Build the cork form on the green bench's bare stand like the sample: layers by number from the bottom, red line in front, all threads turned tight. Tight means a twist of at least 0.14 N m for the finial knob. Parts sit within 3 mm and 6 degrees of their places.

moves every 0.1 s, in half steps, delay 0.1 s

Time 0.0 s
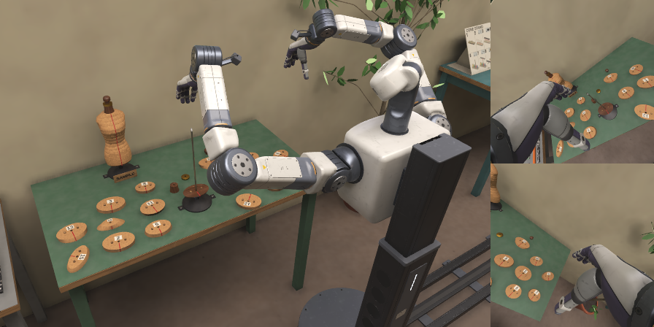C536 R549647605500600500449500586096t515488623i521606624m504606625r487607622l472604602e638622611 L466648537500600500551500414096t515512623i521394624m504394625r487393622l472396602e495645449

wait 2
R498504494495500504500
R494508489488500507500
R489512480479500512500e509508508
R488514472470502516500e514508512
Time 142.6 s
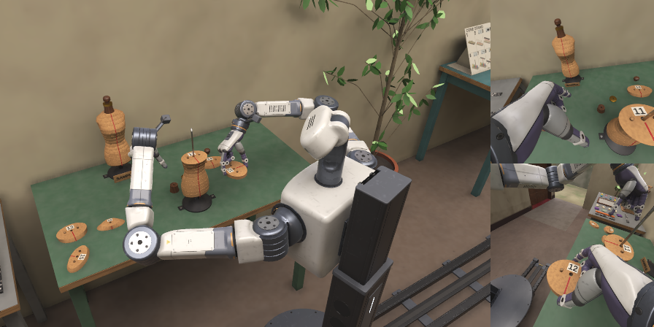C536 R493720557519591462412498452053t515500625i515591625m506545563r490542556l478542551e581689611 L423706546528591531576498436064t515507625i515400625m506456574r490460566l479460559e435705444

R481438492500538500500
R480438491500540500500e511442491
R480438488500540500500
R481438489500538500500
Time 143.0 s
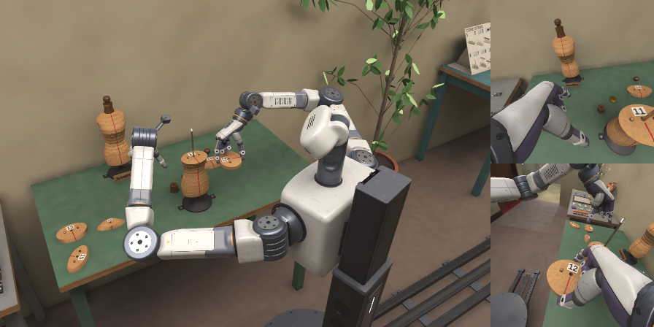C536 R488706555507590458402498481053t515500625i515591625m506545563r490542556l478542551e584679609 L423706546528591531576498436064t515507625i515400625m506456574r490460566l479460559e435705444

R481438489500538500500
R479438489500538500500
R480440488500538500500
R481438489501540502500e504430469
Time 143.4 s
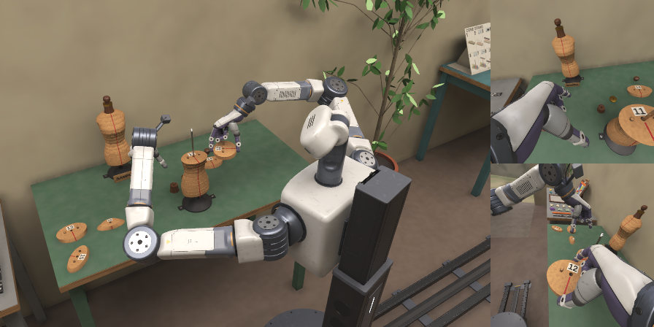C536 R484695553497590457400498504053t515500625i515591625m506545563r490542556l478542551e584667606 L423706546528591530576498436064t515507625i515400625m506456574r490460566l479460559e435705444

R481436489501540502500e503426465
R481438489500540500500e497430461
R479440489500538500500e493436459
R477444490500538500500
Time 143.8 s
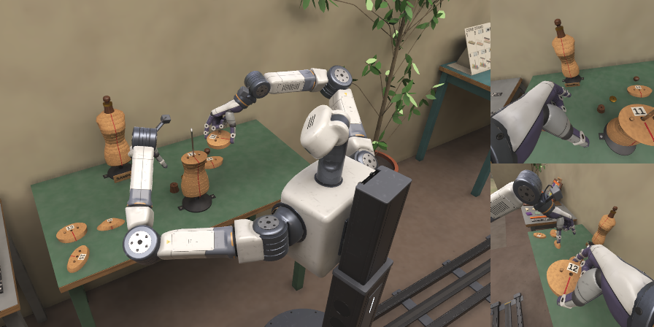C536 R479683551485590460405498531053t515500625i515591625m506545563r490542556l478542551e584653598 L423706546528591530576498436064t515507625i515400625m506456574r490460566l479460559e435705444

R475448494500538500500
R473454498500540500500
R469464506500540500500
R466476512500540500500
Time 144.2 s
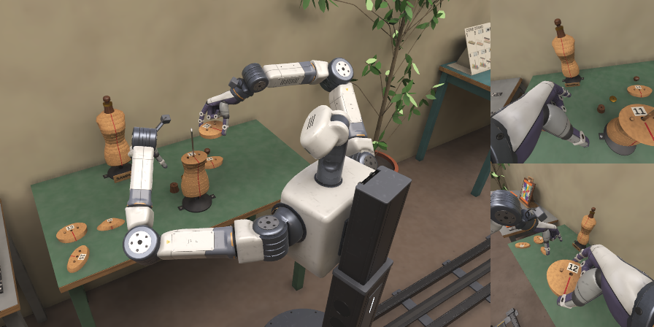C536 R473673550475590465417498556053t515500625i515591625m506545563r490542556l478542551e581643589 L423706546528591530576498436064t515507625i515400625m506456574r490460566l479460559e435705444

R459488519500538500500e471464454
R454502526502538499500
R452514533502538499500
R451526538500536500500
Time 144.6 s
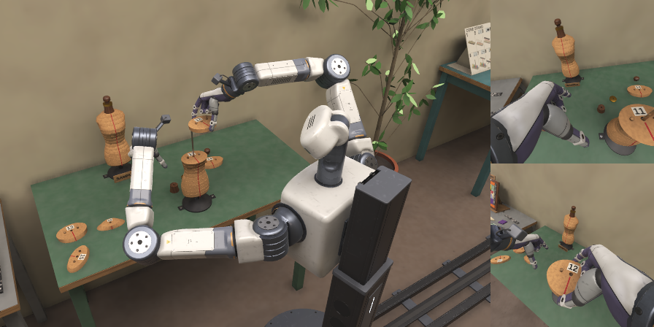C536 R463674557466591475437499578053t515500625i515591625m506545563r490542556l478542551e574637581 L423706546528591530576498436064t515507625i515400625m506456574r490460566l479460559e435705444

R456528538501530502500
R466526532501522502500
R479516519500514500500
R492506509500506500500
